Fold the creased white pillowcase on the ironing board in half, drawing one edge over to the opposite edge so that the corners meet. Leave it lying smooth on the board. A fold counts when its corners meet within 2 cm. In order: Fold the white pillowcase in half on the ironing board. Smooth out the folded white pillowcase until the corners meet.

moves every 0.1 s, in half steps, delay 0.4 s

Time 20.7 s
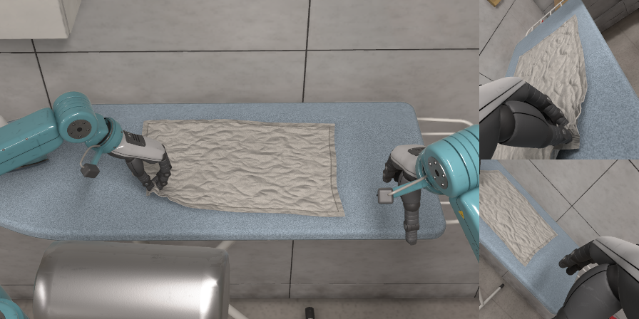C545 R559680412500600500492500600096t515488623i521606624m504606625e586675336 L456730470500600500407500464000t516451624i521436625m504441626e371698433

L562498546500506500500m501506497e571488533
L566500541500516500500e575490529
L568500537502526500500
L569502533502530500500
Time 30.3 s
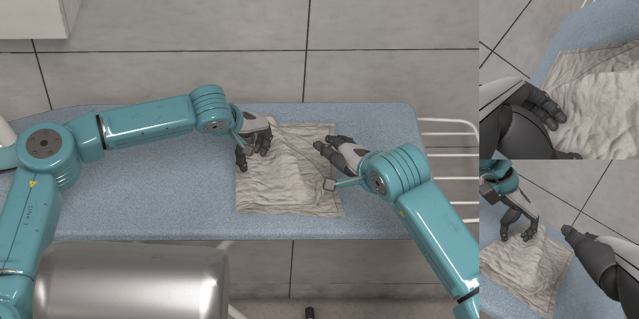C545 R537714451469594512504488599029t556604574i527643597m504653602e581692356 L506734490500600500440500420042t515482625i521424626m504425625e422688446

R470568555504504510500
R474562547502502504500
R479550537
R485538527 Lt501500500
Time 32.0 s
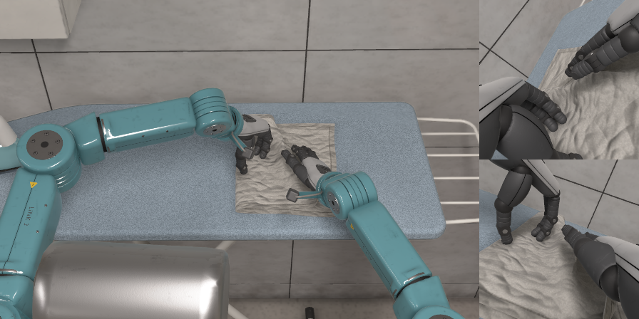C545 R525742472459589518510484598029t555604574i527643597m504653602e568710371 L506734490501600500440501420042t515482624i521425625m504425625e422688446

Lt501499499
hold
hold
Lt501498500i500499501
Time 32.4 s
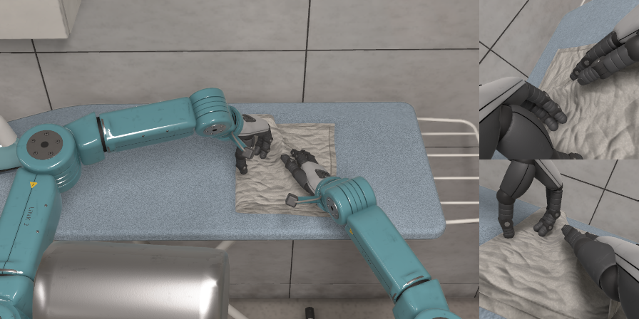C545 R525743471459589518510484598029t555604574i527643597m504654602e568711371 L506735490500600500440501420043t515482624i521424624m504425625e422688446

R502502502 Lt500493500i500503500m500502500
R508502502 Lt501489499i500506500m500503500
R514504503 Lt501487498i500507499m500504499
R520504505 Lt501490499
R522502507m499500500 Lt500496500m500503500
R522502505 Lt500501501i500501501
R520502505 Lt500502501
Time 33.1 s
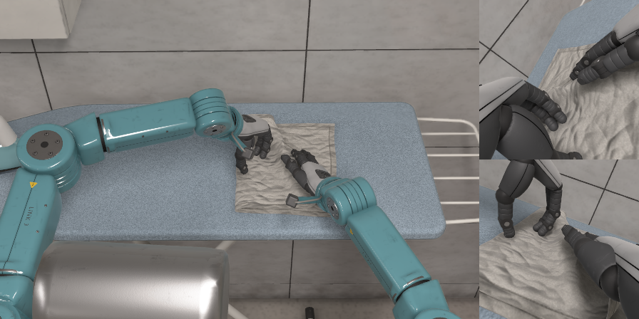C545 R526743472459589518510484598029t555604574i527643597m505653602e569711371 L506735490500600500440501420036t515478624i521427625m504426625e422688446

R520502505m498499501 Lt500503501
R518500505 Lm500502500
R510500504
Rm498499501
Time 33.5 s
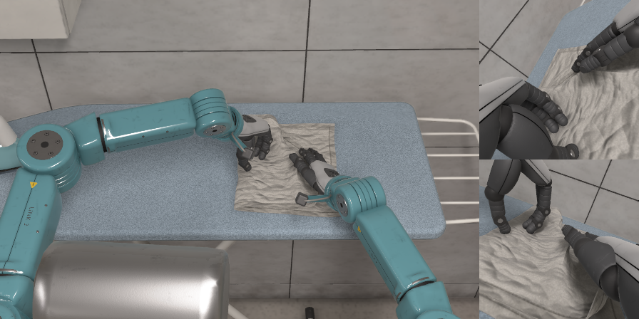C545 R530744473459589518509484598029t555604574i527643597m506654601e569712371 L506735490501600501440501420027t516471623i521430625m504429625e422688446

hold
hold
Lt499503501
hold
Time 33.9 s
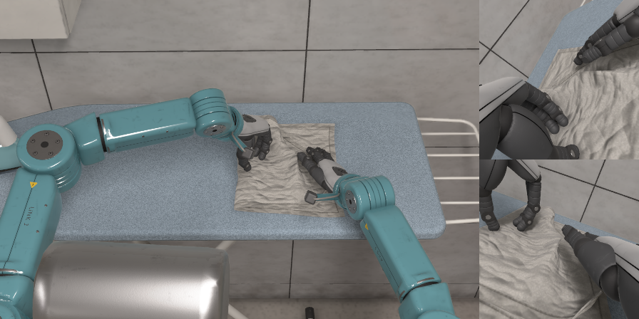C545 R533743473459589518509484598029t555604574i527643597m505653602e569712371 L506735490501600501440501420027t516472624i521430625m505431625e422688446

Rm498499501
R502502502
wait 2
R498500502
R490492502
R478484503m498500501
R466486505m500501500
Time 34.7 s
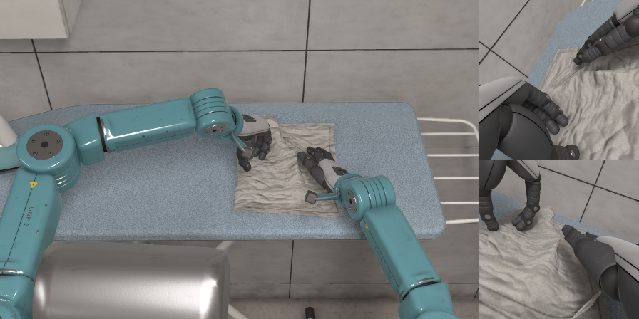C545 R533743474459589518509484598029t555604574i527643597m505653602e569712371 L506734490501600501440501420026t516472624i521430625m505431625e422688446

R458494506m501500500
R454502504m502501499
R458508502
R470516501m501500499
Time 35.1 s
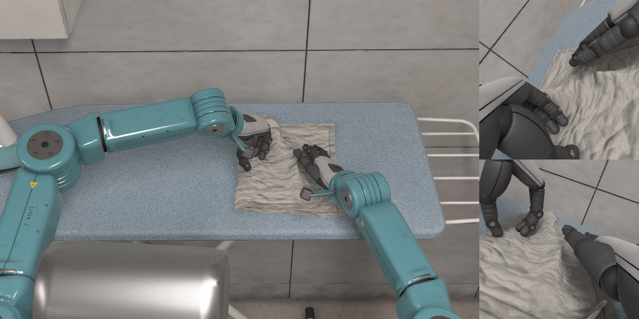C545 R529741474459589518510484598029t555604574i527643597m503654602e567710372 L506734490501600501440501420026t516472624i521430625m505431625e422688446

R484520501m500499501
R498514502
R508508502
R514504503
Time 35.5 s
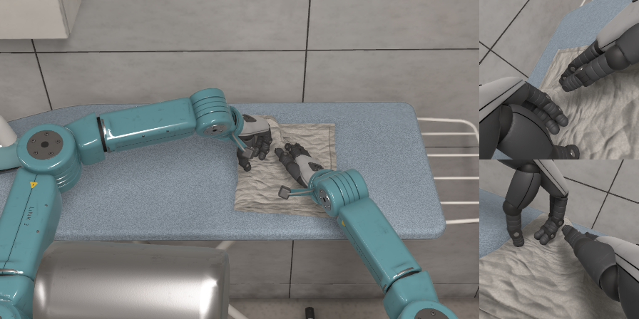C545 R520743475459589518510485598029t555604574i527643597m504654602e564710374 L506734490501600501440501420026t516472624i521430625m505431625e422688446

R516504505m498498502
R518504507m497497503
R516502507
R518502505m496497503
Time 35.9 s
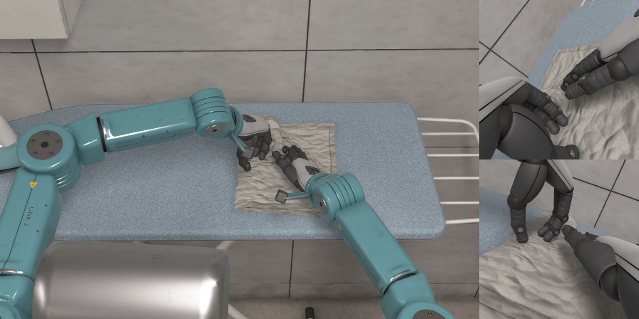C545 R521744475459589519509484598030t555604574i527643597m507655600e564711374 L506734490501600501440501420026t516472624i521430625m505431625e422688446

R518504505m495498502
R518504505
R516504505m494498502
R516504505
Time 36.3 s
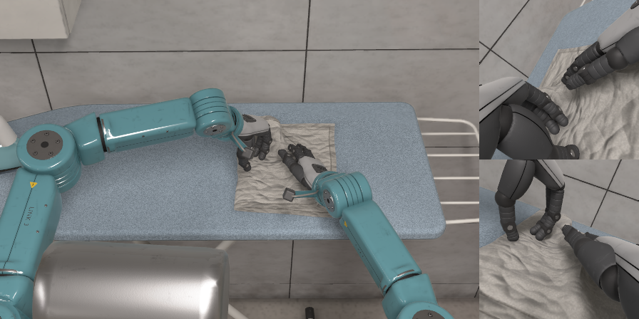C545 R525744476459589519509483598029t555604574i527643597m507653602e564711374 L506734490501600501440501420026t516472624i521430625m505431625e422688446

R518504507
R518504507m494498502
R516504505 Li500501500
R510506504
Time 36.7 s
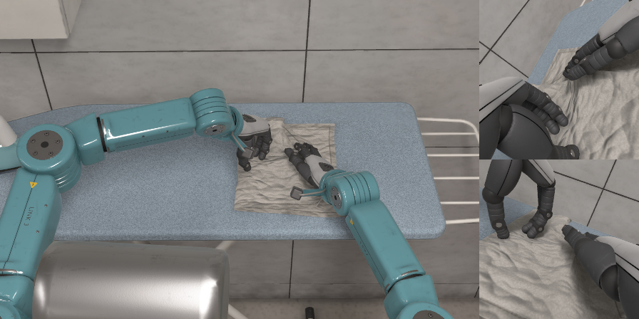C545 R528744477459589519509483598029t555604574i527643597m506653602e564712374 L506734490501600501440501420027t516472624i521430625m505431625e422688446

R506506502m494498503
hold
Lt500502500
hold
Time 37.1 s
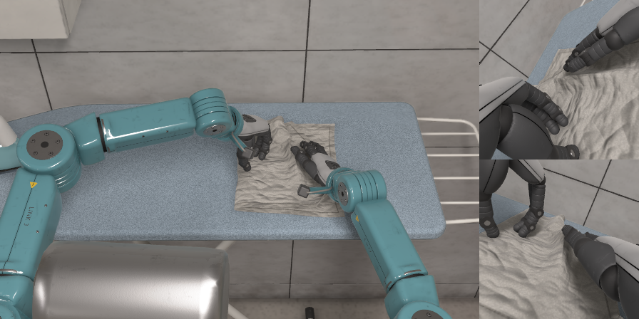C545 R530744478459589519509483598029t555604574i527643597m505653601e563712375 L506734490501600501440501420026t516472624i521430625m505431625e422688446

R504506502496504500500 Lm500501501
R510508502498510498500m495497503
R514510501500516496500
R516510501502518496500
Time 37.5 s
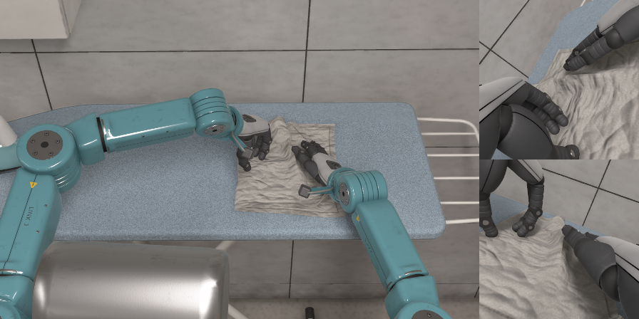C545 R531744478459589519509483598029t555604574i527643597m504654602e564712375 L506734490501600501440501420027t516472624i521430625m505431625e422688446

R516512503502520496500
R518512503502520496500m496496503
R516510503502520498500
hold
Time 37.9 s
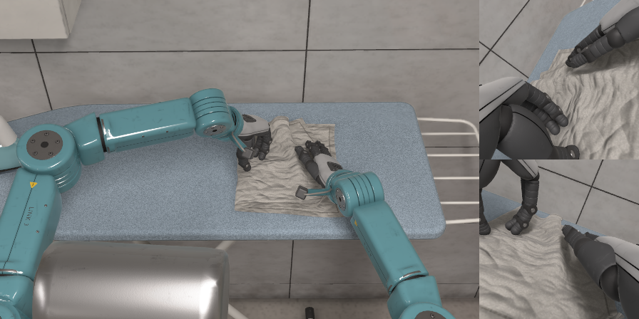C545 R533745479463590525517480597029t555604574i527643597m504654602e566711373 L506734490501600501440501420027t516473624i521431625m505431625e422688446

R506506500498506500500
hold
R504506500
Rm495497504
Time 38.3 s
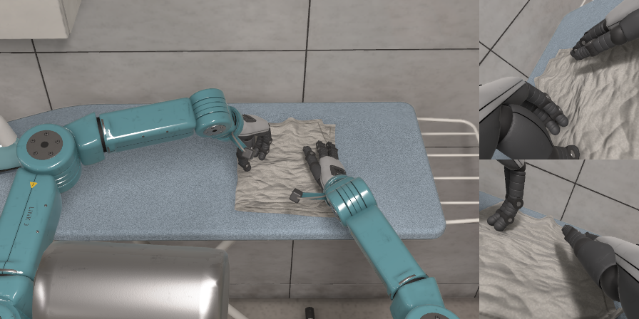C545 R535745480469590532527476593029t555604574i527643597m504653602e567711372 L506734490501600501440501420027t516473624i521431625m505431625e422688446

R502504502
R498494510
R493488518
R485488529m497498502
R481492533m500500501
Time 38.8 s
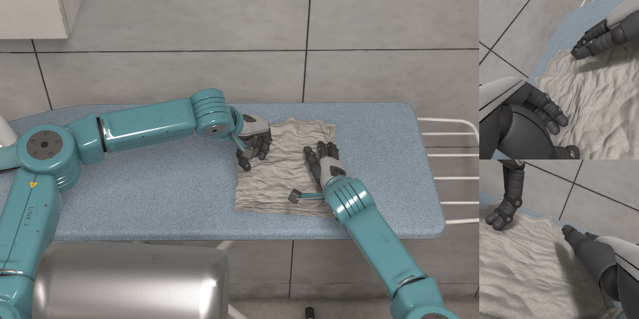C545 R535745480469590532527476593029t555604574i527643597m504653602e567711372 L506734490501600501440501420027t516473624i521430625m505431625e422688446

R479496535m502501499
R479500535m504502498
R479504537m504503496
R483510533m502503496
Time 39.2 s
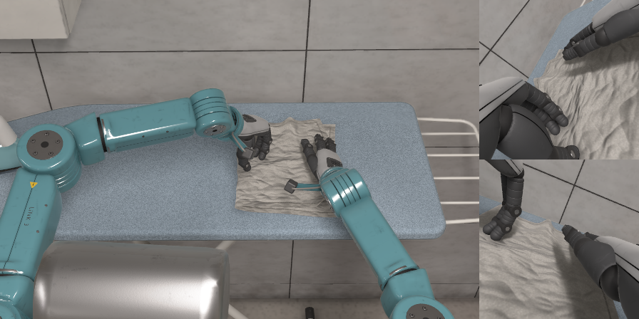C545 R533743485469590531528478593028t555604574i527643597m500651605e561709377 L506734491501600501440501420027t516473624i521431625m505432625e422688446

R489516522m501503496
R494516512m500503496
R502514504m500503496
R510510498
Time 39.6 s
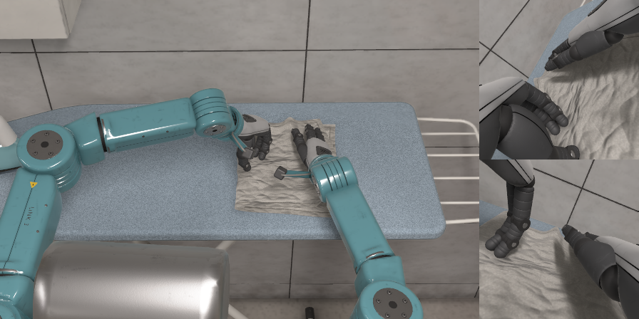C545 R529744492469590531528478593028t555604574i527643597m504651605e549709383 L506734490501600501440501420027t516473624i521431625m505431625e422688446

R516508493m499502496
R516506493m497502496
R516504493m496502496
R518504493m496502495
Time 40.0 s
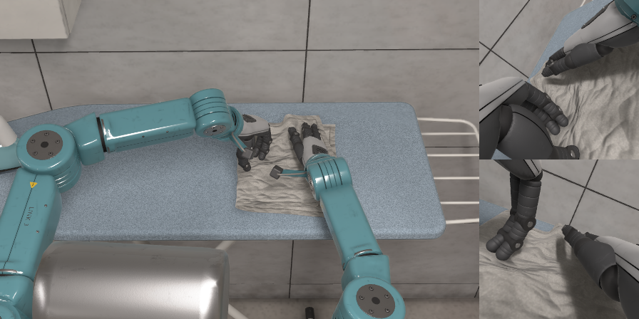C545 R529745493469590532528476593029t555604574i527643597m507653602e547710383 L506734490501600501440501420027t516473624i521431625m505431625e422688446

R518504493m495502495
R516504493m495503494
R516502493m495503493
R514502495m496503492
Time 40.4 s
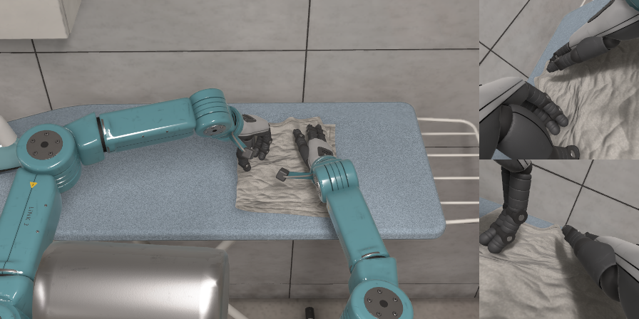C545 R532746492469590532528477593029t555604574i527643597m507655601e550710382 L506734490501600501440501420027t516473624i521431625m505431625e422688446

Rm498502494
R502500500m502498503
Rm503497506
hold
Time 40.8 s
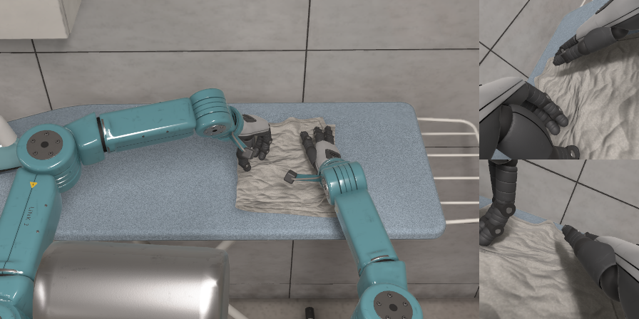C545 R535746491469590531528477593031t555604574i527643597m502657595e552710381 L506734491501600501440501420027t516473624i521431625m505432625e422688446

R498498502m501497504
R490488506m500497504
R480482513m500497504
R473488521m500499502
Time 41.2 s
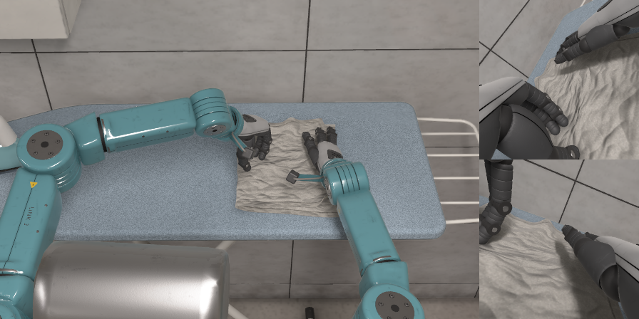C545 R535746491469590531528478593030t555604574i527643597m504656598e553710381 L506734490501600501440501420027t516473624i521431625m505432625e422688446

R471500523
R477512517
R488518508
R502514500
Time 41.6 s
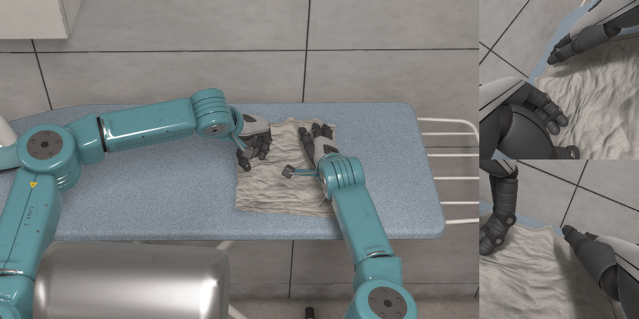C545 R531743494469590531528478593029t555604574i527643597m504653602e547709383 L506734491501600501440501420027t516473624i521431625m505432625e422688446

R510506494
R514504491498500500500
R516502491
R516502491m498498502
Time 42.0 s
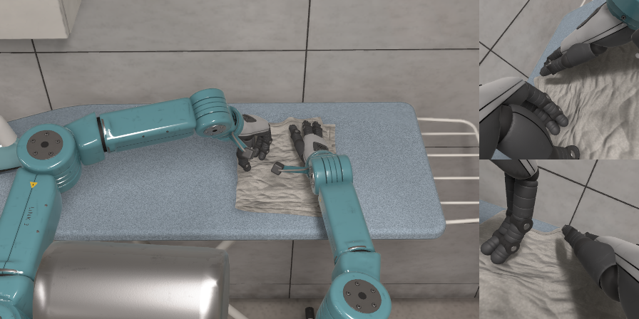C545 R529746495469590531528477593029t555604574i527643597m506655601e542709385 L506734490501600501440501420027t516473624i521431625m505431625e422688446

R516502489m497498503
R516502489m497497503
R514502491
R514502491m496497503
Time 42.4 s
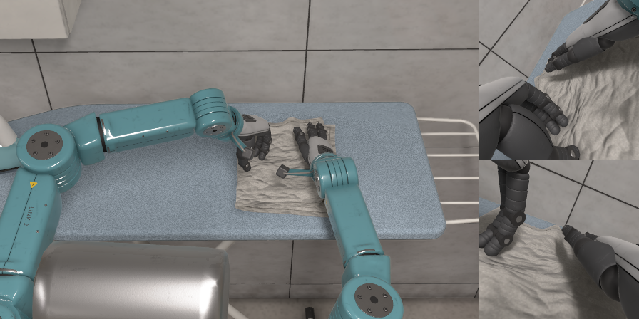C545 R532746493469590531528477593030t555604574i527643597m506655600e547710384 L506734490501600501440501420027t516473624i521431625m505431625e422688446

R514504491
hold
Rm496497503
Rm496497504
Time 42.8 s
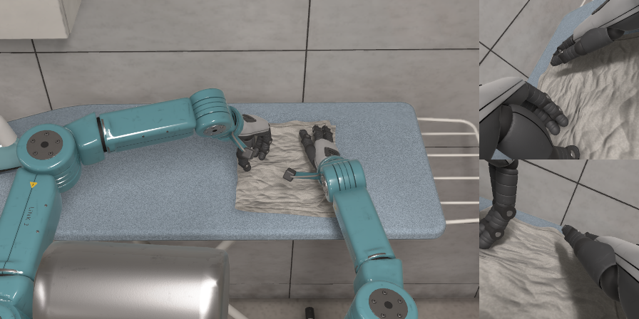C545 R535745491469590531528477593029t555604574i527643597m506654601e551710382 L506734490501600501440501420027t516473624i521431625m505431625e422688446

R502502500m495497504
R500498498
R496486492m495496504
R487472482494504504500
R475458469488506512500
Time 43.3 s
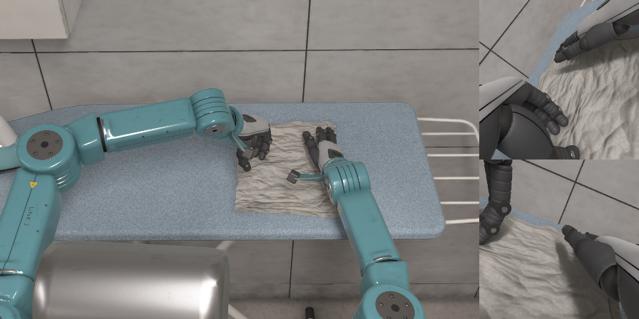C545 R535746491469590531527477593029t555604574i527643597m505654601e553710381 L506734490501600501440501420027t516473624i521431625m505431625e422688446

R466456455483508519500m502502498
R462458449481510521500m504503497
R458462446479510521500
R456466444479510521500
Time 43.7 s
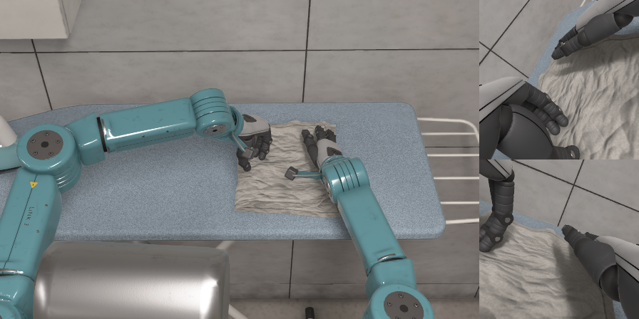C545 R532739485465590527532484594027t555604574i527643597m500650605e557707379 L506734491501600501440501420027t516473624i521431625m505432625e422688446

R458470442479510521500
R458474444481510521500
R462482449483508519500
R470492459485506515500
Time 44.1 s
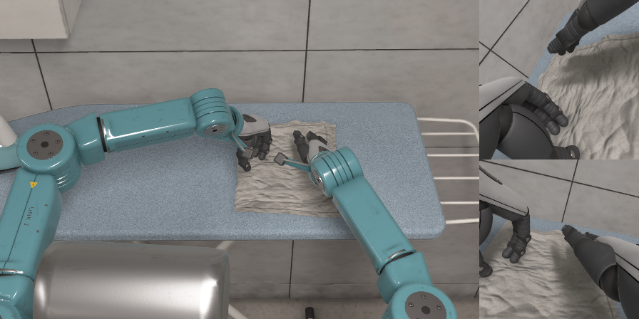C545 R524732474455587518539501592029t555604574i527643597m504653603e563701376 L506734490501600501440501420027t516473624i521431625m505432625e422688446

R479500473488504510500
R490502488494502506500
R498502496
hold
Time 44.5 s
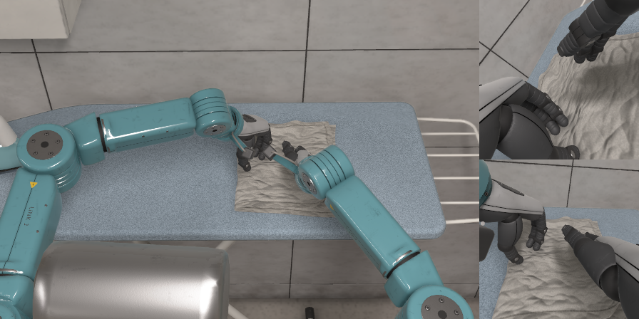C545 R515728463445583511544518588029t555604574i527643597m504653603e566699373 L506734490501600501440501420027t516473624i521431625m505432625e422688446

hold
R510502492
R519504479
R527506471
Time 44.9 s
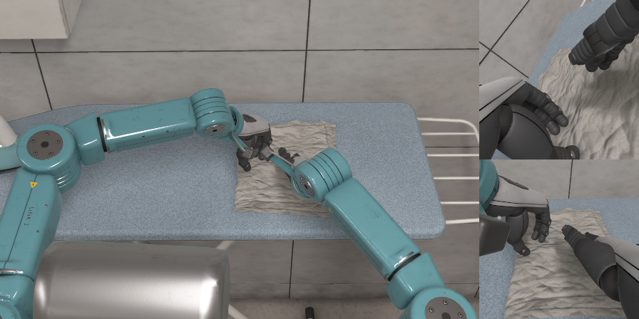C545 R514728461442581510545521587029t555604574i527643597m504653603e567699373 L506734490501600501440501420027t516473624i521431625m505432625e422688446

R527508469502498500500
R527512471
R523518475
R513524483
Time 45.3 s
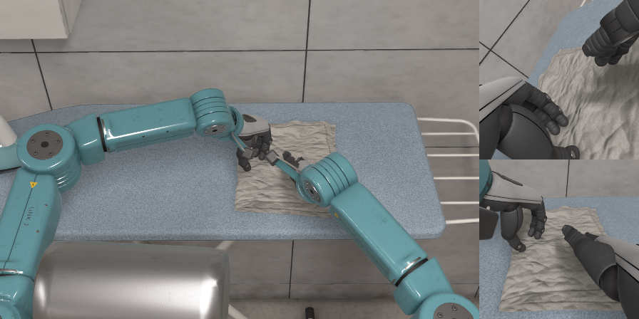C545 R517728457443581510545521587029t555604574i527643597m504653603e571700369 L506734490501600501440501420027t516473624i521431625m505432625e422688446

R508524492
R504516494
R506508490
R508504488m498500500
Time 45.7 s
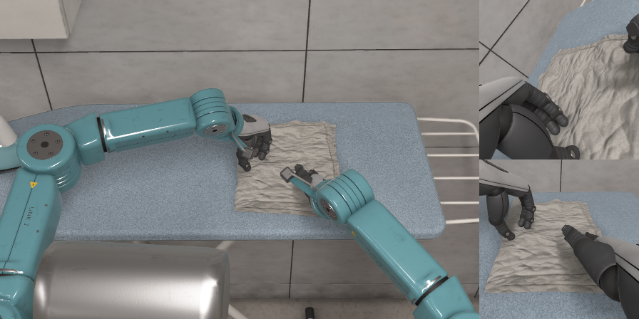C545 R522732452442581510544520587029t555604574i527643597m504653603e577703364 L506734490501600501440501420027t516473624i521431625m505432625e422688446

R507502486
R505502486m496499501
R505502486
R505502484
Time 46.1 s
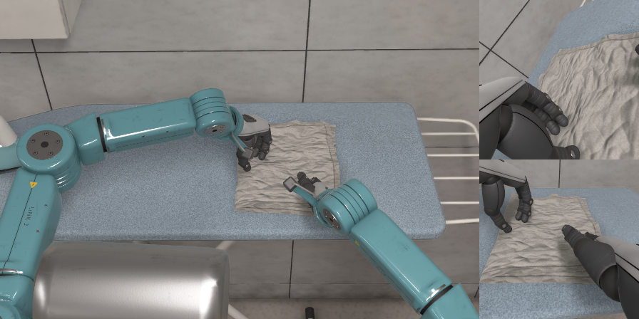C545 R523734450443581510544520588029t555604574i527643597m507654601e578704362 L506734490501600501440501420027t516473624i521431625m505432625e422688446

R507502484m495498502
R507502484e510492488
R505502486
R504502492m495497503
